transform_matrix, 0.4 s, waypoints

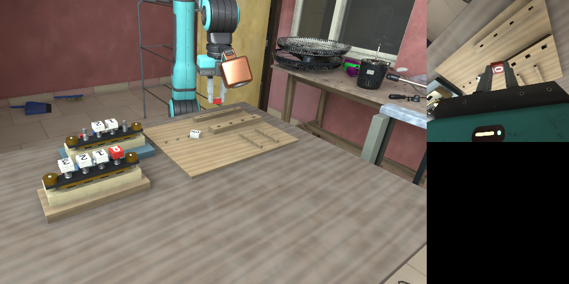R 486 -299 95, 0 1 -100, 59 81 1, 25. Camera 1017 -971 402, -55 69 -47, 77 64 5
matrix: -0.811 0.586 0.002 0.486 0.586 0.811 0.006 -0.299 0.001 0.006 -1.000 0.095; gripper: 0.025

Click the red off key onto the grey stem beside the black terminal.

matrix: -0.386 0.923 -0.002 0.459 0.923 0.386 0.002 -0.427 0.003 -0.001 -1.000 0.133; gripper: 0.000
